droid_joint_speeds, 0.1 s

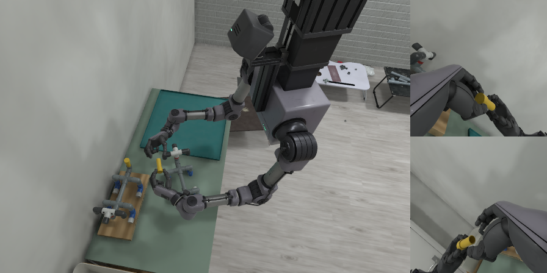R joints 6 6 94 94 -51 3, 533 -68 292, 3 100 0, 99 -3 14, 49, tips 15 14 125, 23 77 126, 5 78 125, -11 40 64, -27 38 58. L joints 8 0 92 90 -54 2, 534 30 291, -2 -100 1, -99 2 -14, 20, tips 15 -27 124, 22 -63 126, 5 -62 125, -12 -43 56, -28 -40 51. Torso joints 586. Base. Camera 496 645 1428, -15 -55 -82, -97 23 3

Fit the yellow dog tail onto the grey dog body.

[-0.02, 0.03, 0.01, 0.04, 0.00, -0.02, 0.29, 0.000, -0.033, 0.000, 0.003, 0.034, 0.000, 0.000, 0.035, 0.000, 0.000, 0.000, 0.000, 0.000, 0.000, 0.000, 0.00, 0.00, 0.00, 0.00, 0.00, 0.00, 0.94, 0.000, 0.000, 0.000, 0.000, 0.000, 0.000, 0.000, 0.000, 0.000, 0.000, 0.000, 0.000, 0.000, 0.000, 0.000, 0.000, 0.000, 0.000, 0.00]
